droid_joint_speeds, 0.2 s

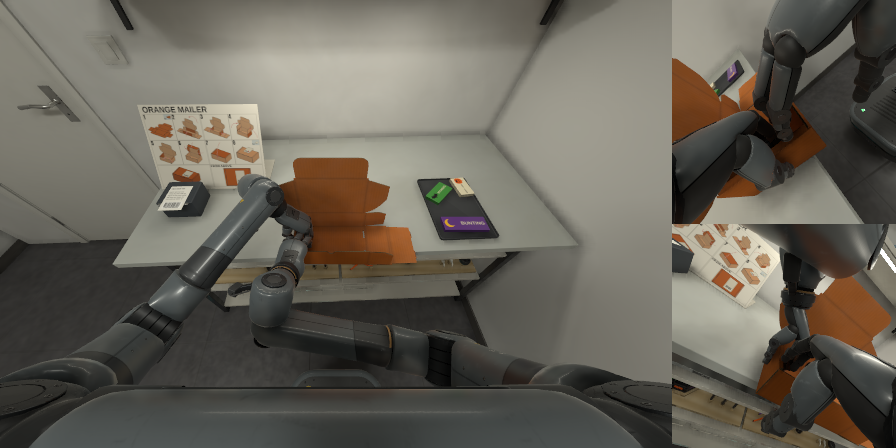R joints 20 4 -74 99 -34 -95 83, 426 115 894, 30 -2 -95, 95 -13 30, 80, tips 17 0 123, 28 99 124, 6 93 124, -17 94 121. L joints 23 28 -26 100 60 -89 -51, 514 121 855, 1 14 -99, 1 99 14, 4, tips 16 -37 123, 24 -57 124, 6 -57 122, -14 -58 120. Torso joints 696. Base. Head 0 52. Camera 121 -1 1444, 62 0 -79, 0 -100 0

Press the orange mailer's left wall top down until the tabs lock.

[-0.02, 0.01, -0.02, -0.04, -0.01, 0.04, 0.04, 0.33, 0.000, 0.000, 0.000, -0.002, -0.011, 0.000, 0.000, 0.000, 0.000, 0.000, 0.000, 0.000, 0.00, 0.00, 0.00, -0.01, 0.00, 0.00, 0.00, 1.00, 0.000, 0.000, 0.000, 0.000, 0.000, 0.000, 0.000, 0.000, 0.000, 0.000, 0.000, 0.000, 0.000, 0.000, 0.000, 0.00, 0.00, 0.00]
